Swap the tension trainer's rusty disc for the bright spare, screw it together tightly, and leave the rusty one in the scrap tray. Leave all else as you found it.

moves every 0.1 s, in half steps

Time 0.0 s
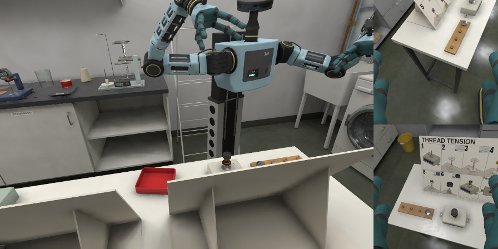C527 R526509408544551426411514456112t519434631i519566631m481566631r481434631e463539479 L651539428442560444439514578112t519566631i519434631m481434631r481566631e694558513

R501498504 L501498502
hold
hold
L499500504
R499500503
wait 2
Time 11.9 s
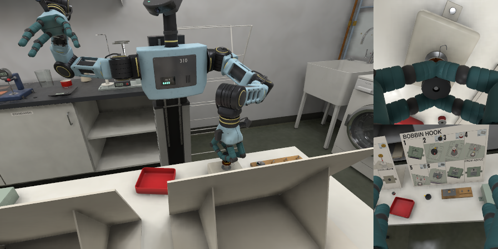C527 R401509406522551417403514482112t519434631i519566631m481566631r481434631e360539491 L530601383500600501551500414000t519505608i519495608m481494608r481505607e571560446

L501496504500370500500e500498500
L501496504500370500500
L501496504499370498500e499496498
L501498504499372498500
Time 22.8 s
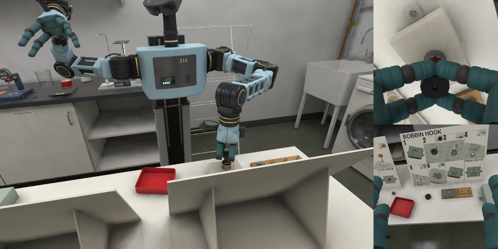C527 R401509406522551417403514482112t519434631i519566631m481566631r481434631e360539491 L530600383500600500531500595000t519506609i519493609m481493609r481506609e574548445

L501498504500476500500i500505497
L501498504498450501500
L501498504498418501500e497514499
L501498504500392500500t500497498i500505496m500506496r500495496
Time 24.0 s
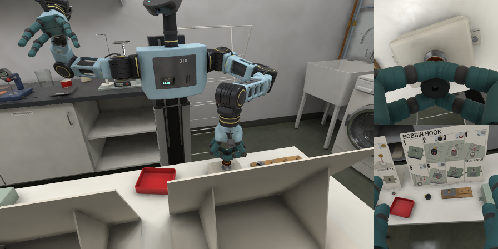C527 R401509406522551417403514482112t519434631i519566631m481566631r481434631e360539491 L530600383500600500400500503000t519504608i519496607m481494609r481505609e574552445

L501498504499372498500
L501496504499372498500
L501496504499370498500
L501498504498370501500
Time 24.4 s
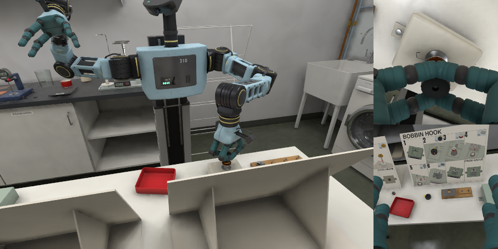C527 R401509406522551417403514482112t519434631i519566631m481566631r481434631e360539491 L530600383501600501429501430000t519504608i519496607m481494609r481505609e573553445

L501498504498370501500
L501498504498370501500
L499498504499370498500
L499496504499372498500
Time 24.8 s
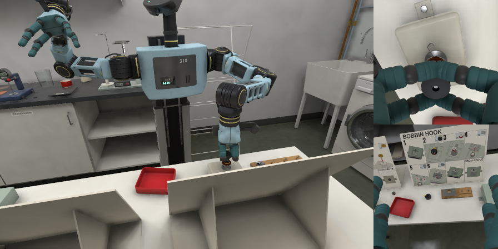C527 R401509406522551417403514482112t519434631i519566631m481566631r481434631e360539491 L530600383500600500502500400000t519504608i519496607m481494609r481506609e573555445

L501496504500372500500
L501498504500370500500e492518501
L501498504500370500500
L501498504500370500500
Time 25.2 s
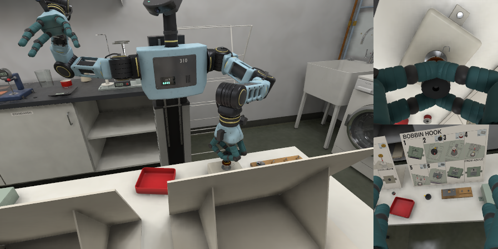C527 R401509406522551417403514482112t519434631i519566631m481566631r481434631e360539491 L530600383500600501574500433000t519505608i519497607m481494609r481505609e572557445

L501498504500370500500
L501496504500370500500
L501496504499370498500
L501496504499374498500m500505497
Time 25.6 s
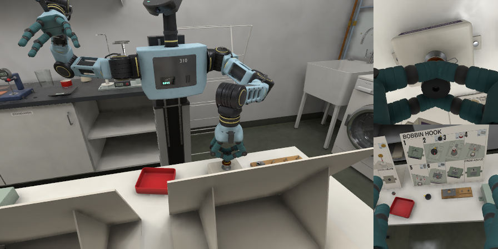C527 R401509406522551417403514482112t519434631i519566631m481566631r481434631e360539491 L530600383500600501600500497000t519504607i519497607m481496608r481504608e571560446

L501496504500392500500t500500499i500500499m500502498r500499498
L501496504498422501500t500505501i500494501m500496500r500505500
L501498504498474501500t500508502i500491502m500492501r500509501
L501498504498526501500t500508502i500491502m500492501r500509501
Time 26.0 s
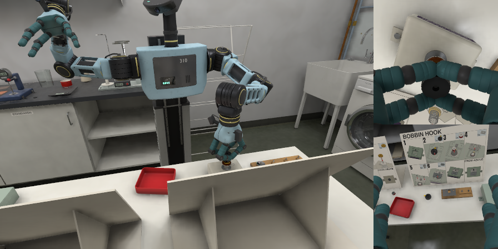C527 R401509406522551417403514482112t519434631i519566631m481566631r481434631e360539491 L530600383500600500583500555000t519507608i519494607m481494608r481506608e570561446

L501498504500576500500i500493502m500493501r500508501
L501498504500608500500t500502500i500497500m500496500
L501500502500624500500i500499500m500499500r500501500
L503500501500628500500r500499500
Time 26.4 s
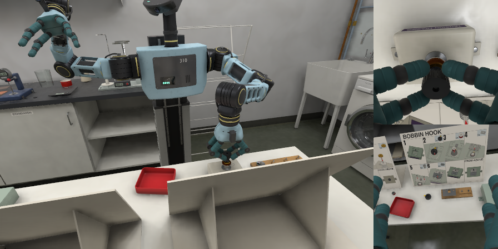C527 R401509406522551417403514482112t519434631i519566631m481566631r481434631e360539491 L530600383500600500600500501010t519513609i519487609m481486609r481515609e572559446

L503498501500630500500
L501498502500630500500
L501498502500630500500
L501500504500628500500
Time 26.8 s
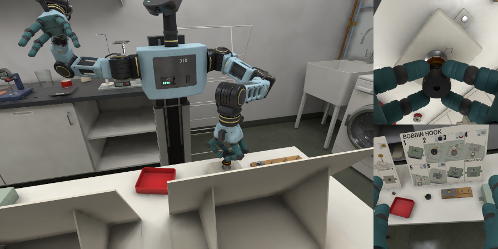C527 R401509406522551417403514482112t519434631i519566631m481566631r481434631e360539491 L530600383500600500570500428010t519513609i519487609m481487609r481513609e572556445

L501500504500628500500
L501498502500628500500
L501498502500630500500
L503498501500630500500
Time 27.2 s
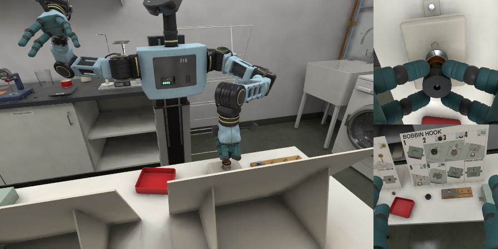C527 R401509406522551417403514482112t519434631i519566631m481566631r481434631e360539491 L530600383501600500507500400010t519513609i519487609m481487609r481513609e573554445

L503500503500630500500
L501500504501630502500
L501500504501628502500
L501498502500628500500
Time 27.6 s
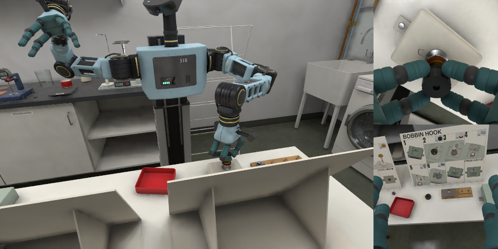C527 R401509406522551417403514482112t519434631i519566631m481566631r481434631e360539491 L530600383500600500425501434010t519513609i519487609m481487609r481513609e574552445

L501498502500628500500e500498500
L501498502500630500500
L503500501501630502500
L503500501501630502500
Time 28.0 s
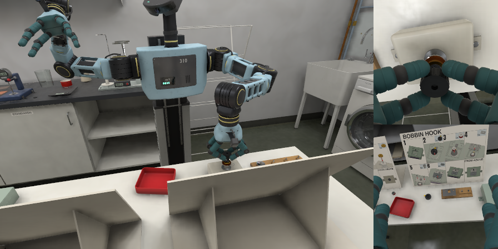C527 R401509406522551417403514482112t519434631i519566631m481566631r481434631e360539491 L530600383501600500400501498010t519513609i519487609m481487609r481513609e574551445

L503500503501628502500
L501498504500628500500
L501498504500630500500
L501498502500630500500
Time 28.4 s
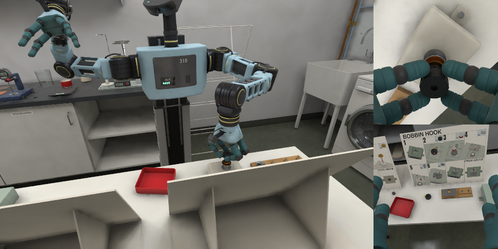C527 R401509406522551417403514482112t519434631i519566631m481566631r481434631e360539491 L530600383501600500437500578010t519513609i519487609m481487609r481513609e574550445

L503500501501630502500
L503500501501626502500t500495500i500505500m500505500r500495500
L503500501501608502500
L501498502500582500500t500495500i500505500m500505500r500495500
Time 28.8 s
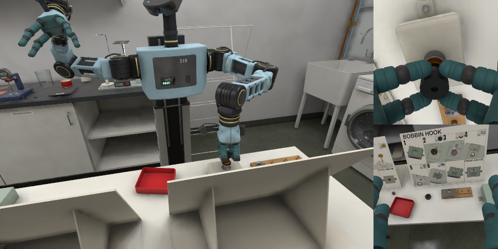C527 R401509406522551417403514482112t519434631i519566631m481566631r481434631e360539491 L530601383500600500510500600004t519510609i519490609m481490609r481510609e575549445

L501498502500548500500t500495500i500505500m500505500r500495500
L501498504500522500500t500497500i500503500m500503500r500497500
Lt500498498i500503498m500503498r500497498
Lt500497497i500505496m500505496r500495496
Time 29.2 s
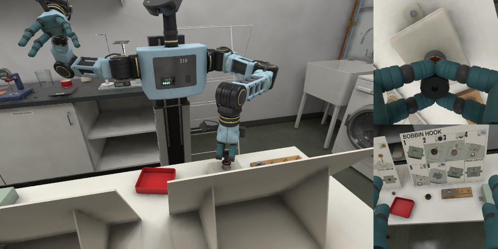C527 R401509406522551417403514482112t519434631i519566631m481566631r481434631e360539491 L530600383500600500531500595000t519506609i519493610m481493610r481507609e575549445

hold
L501498504500496500500i500505497
L501498504500476500500m500505497
L501498502500450500500
